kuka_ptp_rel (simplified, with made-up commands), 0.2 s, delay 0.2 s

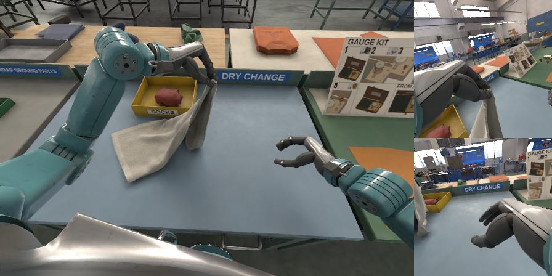R joints 21 52 -40 126 31 -41 82, 444 -121 961, 10 73 -67, 99 -11 3, 40, tips 15 19 124, 21 74 126, 4 74 125. L joints 41 32 -20 124 48 -72 42, 510 111 1130, 20 -57 -80, -92 17 -35, 0, tips 15 -37 126, 22 -51 126, 4 -51 126. Torso joints 346. Base. Head 15 53. Camera 127 19 1394, 58 16 -80, 26 -97 0

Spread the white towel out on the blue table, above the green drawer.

R: PTP_REL {A1 0.18, A2 0.26, A3 -0.21, A4 0.12, A5 -0.05, A6 0.07, A7 0.32}
R: GRIP(40.0)
L: PTP_REL {A1 1.97, A2 -1.74, A3 -0.71, A4 -1.32, A5 -0.62, A6 -0.18, A7 0.87}
L: SET_thumb({thumb_x -0.3, thumb_y -1.6, thumb_z 0.1})
L: SET_index({index_x -0.1, index_y 1.2, index_z 0.0})
